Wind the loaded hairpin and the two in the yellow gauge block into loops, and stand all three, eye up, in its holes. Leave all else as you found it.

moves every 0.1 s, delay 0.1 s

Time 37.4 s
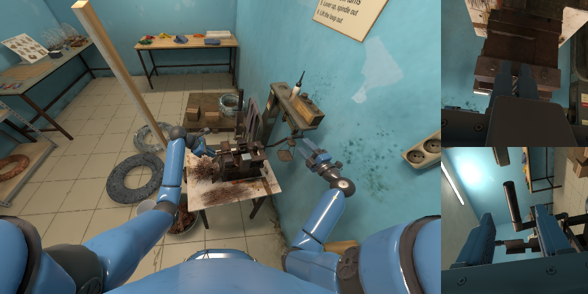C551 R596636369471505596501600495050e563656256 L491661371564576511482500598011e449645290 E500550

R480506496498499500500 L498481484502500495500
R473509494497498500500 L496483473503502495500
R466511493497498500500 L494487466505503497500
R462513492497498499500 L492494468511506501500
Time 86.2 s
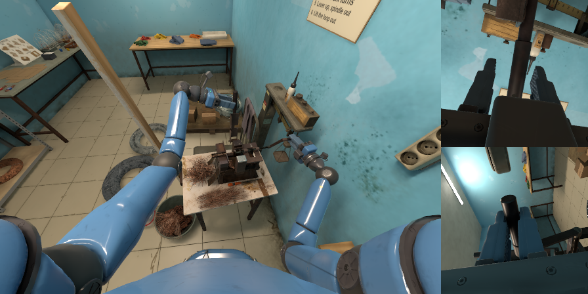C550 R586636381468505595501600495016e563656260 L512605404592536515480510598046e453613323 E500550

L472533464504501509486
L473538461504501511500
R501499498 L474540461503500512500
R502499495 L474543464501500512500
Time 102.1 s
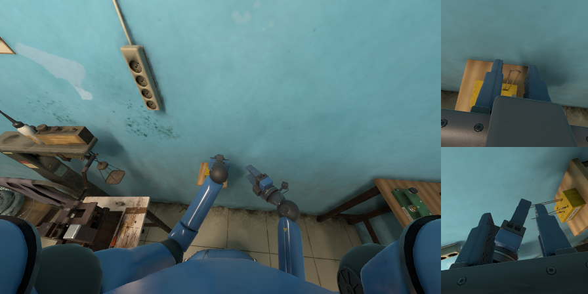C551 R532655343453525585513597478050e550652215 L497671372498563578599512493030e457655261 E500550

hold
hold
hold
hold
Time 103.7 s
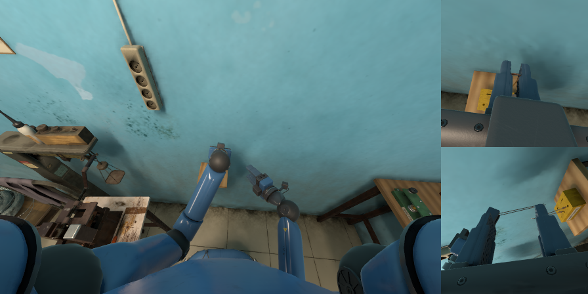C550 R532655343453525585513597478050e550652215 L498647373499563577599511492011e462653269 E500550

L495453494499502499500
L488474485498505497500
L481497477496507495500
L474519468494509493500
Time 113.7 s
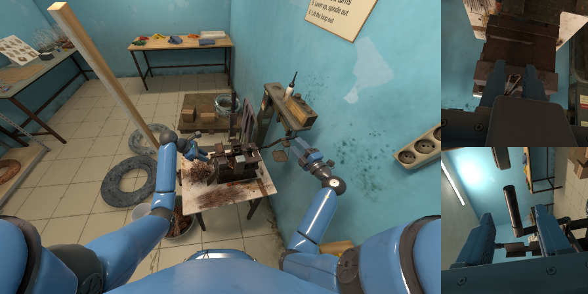C550 R588636371469505595501600496050e560657254 L481663367563577513480500598030e446648285 E500550

hold
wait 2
L498493499500500499500
L498485500501500497520
L499474503502500493500
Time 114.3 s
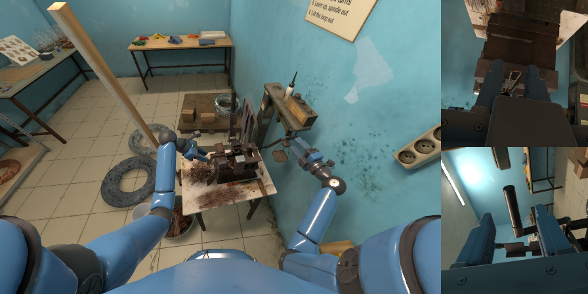C551 R588636371469505595501600496050e560657254 L481661367563576513480500598030e446648285 E500550

L502463507503500490500
L510454516503500488500
L519450524504500487500
L525449531503500487500
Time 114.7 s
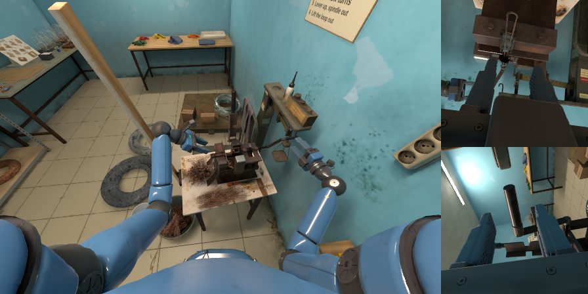C550 R588636371469504595501600496050e560657254 L484644372574565516480499598049e444645291 E500550

L527449534502500487500
L527450536500500487500
L526453538499500487500
R499499501 L526455539498500488500
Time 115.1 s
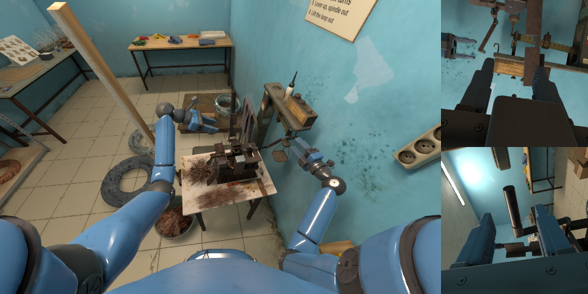C551 R588636371469505595501600496050e560657254 L495622387586549517480501598050e445634305 E500550

R498499505 L526458539497499490500
R497500510 L527467535496499492500
R495501514 L529478529496499493500
R494500519500499500500 L531491520497499495500
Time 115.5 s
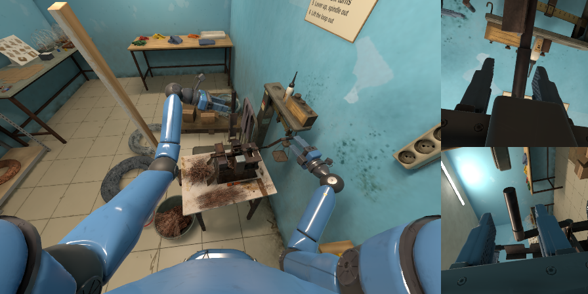C550 R587636374469504595501600496050e561656255 L507605403592537515481509598050e449617320 E500550

R493500520499499500460 L531502512498499498466
R494499516499500500460 L524506507
R497500510500500500460 L516506503
R498499504 L507503500
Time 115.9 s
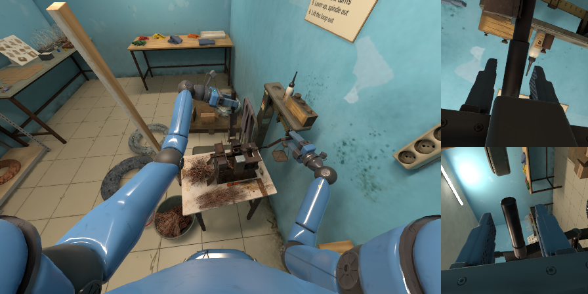C551 R584636382468505595501600495050e563656260 L519605409593534515480512597036e455610324 E500550

R499499500500500500460
R500500500500500500466
R500500500
hold
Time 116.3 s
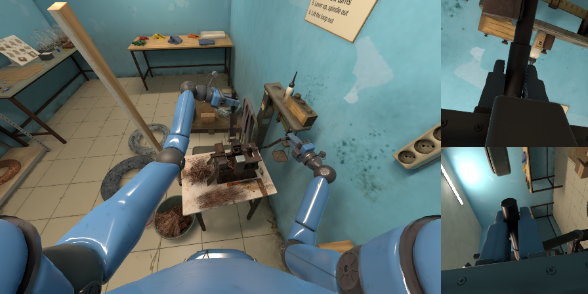C550 R584636382468505595501600495015e563655261 L520606409593534515480512597026e456610324 E500550

hold
hold
hold
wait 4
R497500499
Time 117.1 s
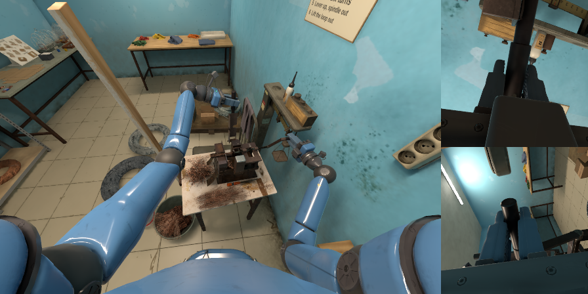C550 R584636382468505595501600495015e563655261 L520606409593534515480512597026e456610324 E500550

R493500499
R488500498
R485500497
R483500497
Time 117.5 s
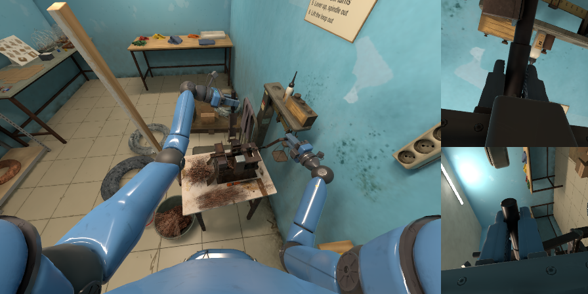C550 R581636382468505595501600495015e562656260 L520606409593534515480512597026e456610324 E500550

R484500497
R486500497
R490500498 L501500499501500500500
R494500499 L502499490506500501500
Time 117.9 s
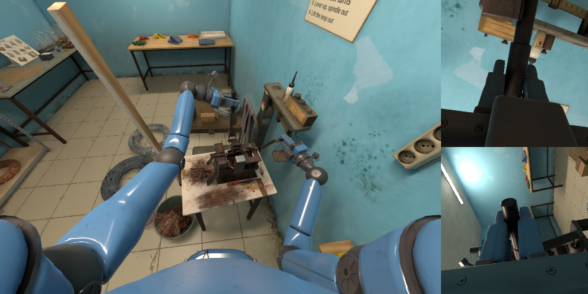C550 R575636380468505595501600495015e560656257 L520606409593534515480512597026e456610324 E500550

L505497478512500503500
L507498465518500504500
L509499456523500504500
L510504451525501505500
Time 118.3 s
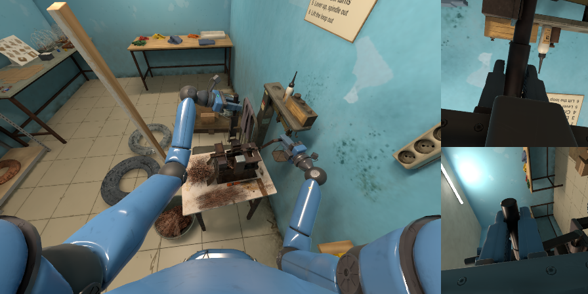C550 R574636380468505595501600495015e559656256 L522604398591534523479490597026e457620317 E500550

L511509450526501506500
L511515450527501506500
L510520452527501505500
L510526455526501505500
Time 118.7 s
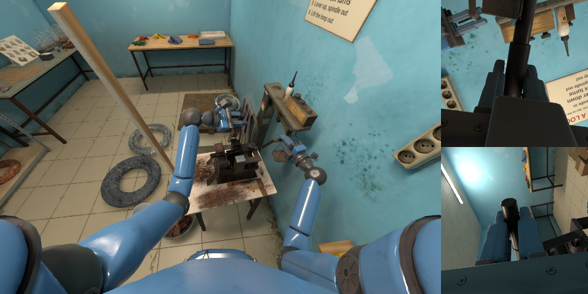C550 R574636381468505595501600495015e559656256 L527608376588530536482451585026e459639298 E500550

L509530457526500506500
L508535461527500506500
L508538465527500505500
L507542470527500506500
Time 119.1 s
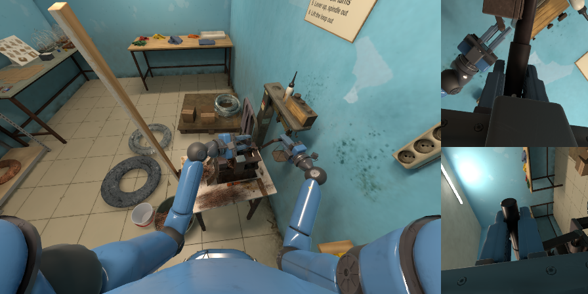C550 R575636381468505595501600495015e559656257 L530622358586520546488419558026e456653272 E500550

L506545474527500506500
L505546479526500505500
L504544484524500505500
L503539490521500504500
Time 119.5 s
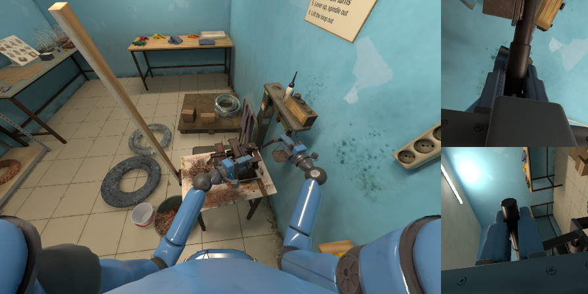C550 R575636381468505595501600495015e559656257 L533641346585507552495402522026e448657249 E500550

R500500500 L502532494517500504500
L501521497511500503500
L501509500
L500502501
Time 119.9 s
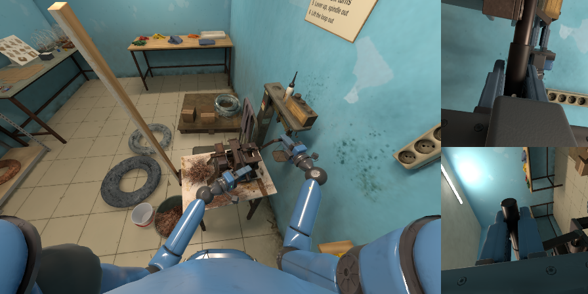C550 R575636380468505595501600495015e559656256 L534653343585499553500400499026e445657242 E500550

hold
hold
R504510483
R507522467
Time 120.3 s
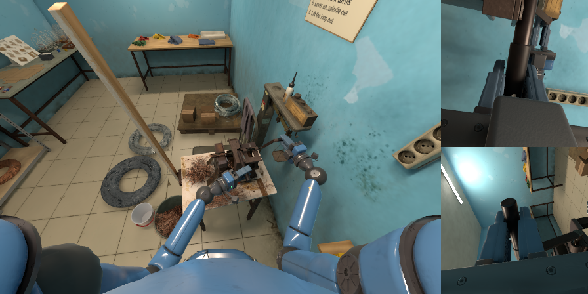C550 R575636380468505595501600495015e559656256 L534653343585500553500400500026e445657243 E500550

R508540462 L500501501
R507554468
R504565483
R501568500 L501501501500500500500
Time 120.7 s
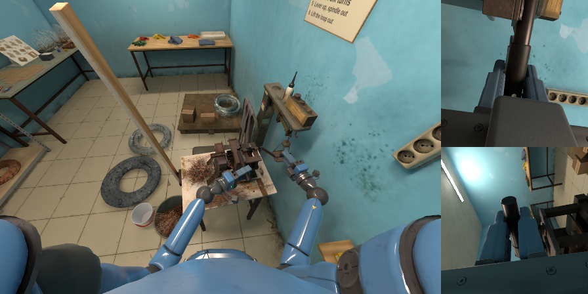C550 R578653366468503595501600497015e553657245 L534653344585500553500400500026e445657244 E500550

R497566518 L501501500
R494560533
R492547546
R490534555
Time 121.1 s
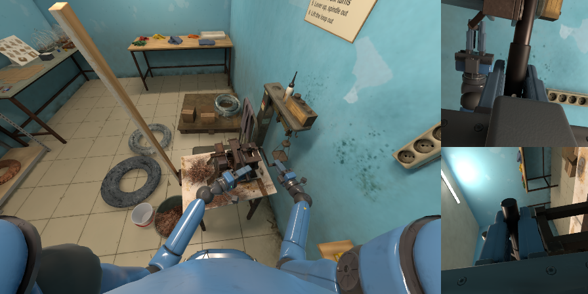C550 R576679374468503595501600497015e556657249 L534653344585500553500400500026e445657243 E500550

R488517560
R488501563
R488482561499500500500
R489466555
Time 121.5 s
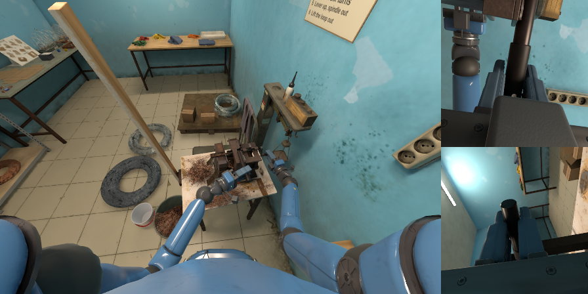C550 R571684399468504595501600496015e564653271 L533653343585500553500400500026e445657243 E500550

R491451544
R494440530
R498434513
R501432496
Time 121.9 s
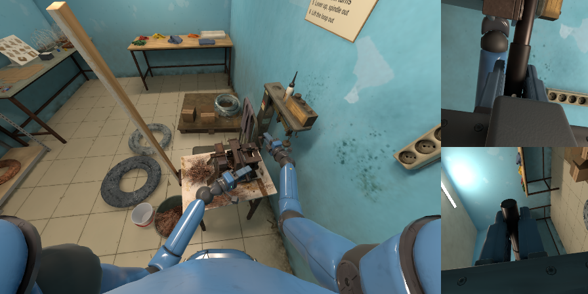C551 R567664415468505595501600495015e565648283 L533653343585500553500400500026e445657242 E500550

R504437478
R508444463 L500501501
R510458450
R512471442
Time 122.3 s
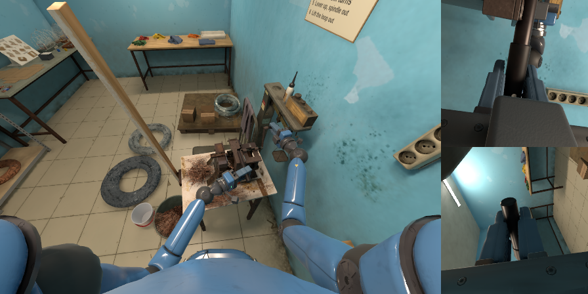C551 R570639405468505595501600495015e564651277 L534653343585500552500400500026e445657242 E500550

R513488438
R513504437
R512523441
R511539449
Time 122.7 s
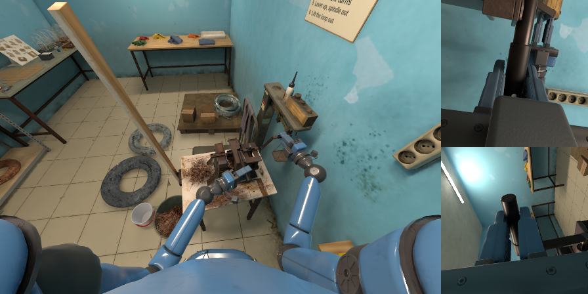C550 R575635379468504595501600497015e560656258 L534653343585500553500400500026e445657243 E500550

R508555462
R505566477
R502573496
R498573513
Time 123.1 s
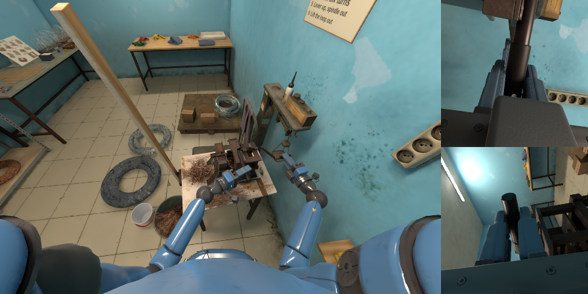C550 R578657364468503595501600497015e552657244 L534653345585500553500400500026e446657244 E500550

R495564531
R492554543
R490540553
R489526560
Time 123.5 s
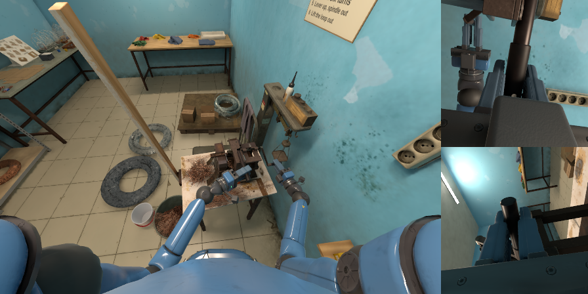C550 R576681377468503595501600497015e557657251 L533653344585500553500400500026e445657243 E500550

R488508564
R488491565
R488472560
R490457551
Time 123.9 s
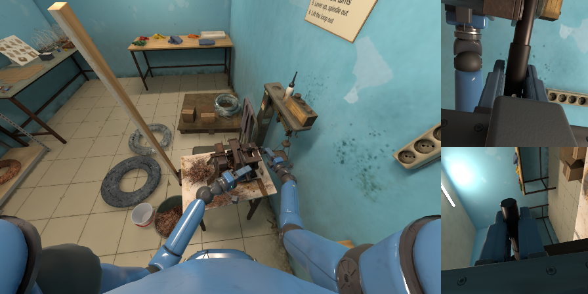C550 R570683402468505595501600495015e564652274 L533653343585500553500400500026e445657243 E500550

R493444536
R496437521
R500432503
R503434486
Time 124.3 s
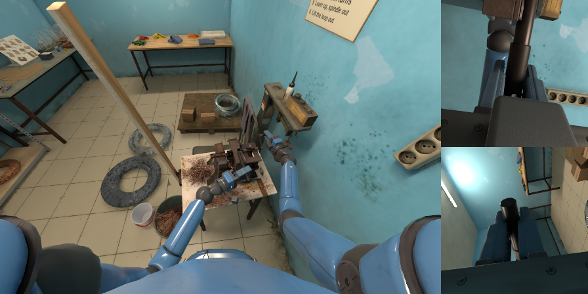C551 R567660416468505595501600495015e565648283 L534653343585500552500400500026e445657242 E500550

R506442470
R509451457
R511465447
R512479441
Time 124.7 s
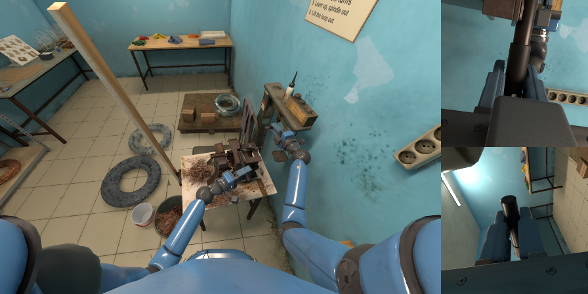C551 R570637402468505595501600495015e564652274 L534653343585500552500400500026e445657242 E500550

R512496442
R511509449
R507512469
R503509489
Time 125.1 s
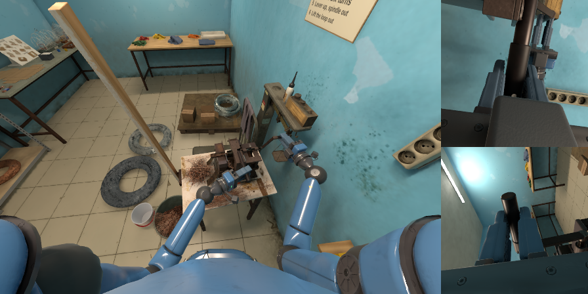C550 R575635380468503595501600497015e560656257 L534653344585500553500400500026e445657243 E500550

hold
hold
R504517483
R507531468
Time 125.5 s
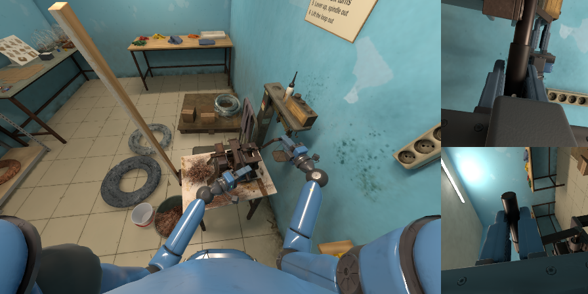C550 R575636378468503595501600497015e559657255 L534653343585500553500400500026e445657243 E500550

R508550466
R506563476
R503573493
R499574511
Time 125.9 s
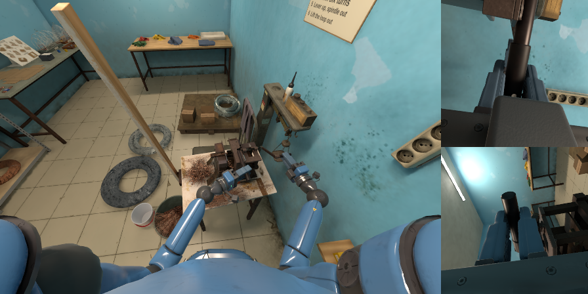C550 R578654364468502595501600498015e553657245 L534653345585500553500400500026e446657244 E500550

R496567529
R493558542
R491544553
R489530560
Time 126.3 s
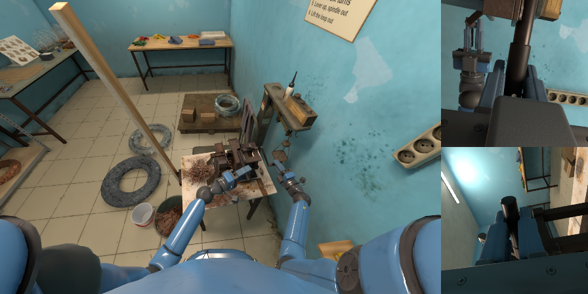C550 R576680375468503595501600497015e556657250 L534653344585500553500400499026e445657243 E500550

R488512564
R488496566
R488476562
R490460555
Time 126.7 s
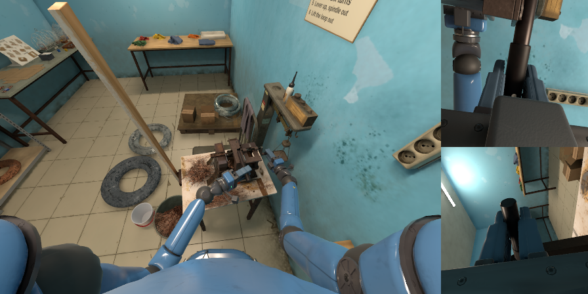C550 R570684401468505595501600495015e564653272 L533653343585500553500400500026e445657243 E500550

R492446541
R495437525
R499433507
R502434491
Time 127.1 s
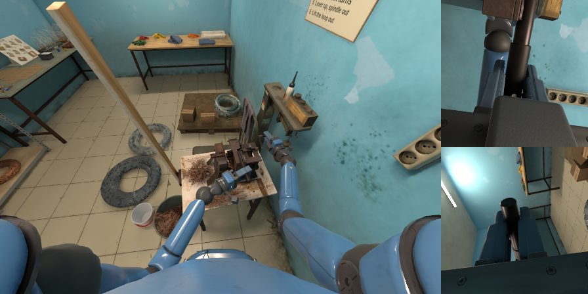C551 R567661415468505595501600495015e565648283 L534653343585500552500400500026e445657242 E500550

R506440474
R508447461
R511461449
R512474441
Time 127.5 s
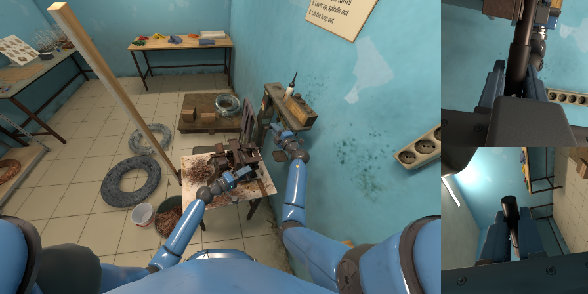C551 R570638403468506595501600494015e564651275 L534653343585500552500400500026e445657242 E500550

R513493438
R513510438
R512529443
R510546451
